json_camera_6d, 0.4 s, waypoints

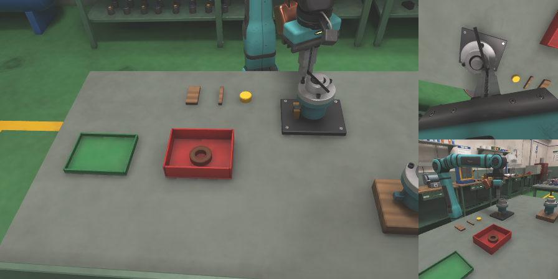R 219 -160 845, 7 68 73, -92 33 -21, 4. Camera 662, -7 -68 -73
{"arm": {"position": [0.219, -0.160, 0.845], "rotation": [0.385, 0.659, -0.647, -0.920, 0.327, -0.215], "gripper": 0.004}}

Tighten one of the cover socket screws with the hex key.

{"arm": {"position": [0.221, -0.164, 0.845], "rotation": [0.965, 0.144, -0.219, -0.254, 0.720, -0.646], "gripper": 0.000}}
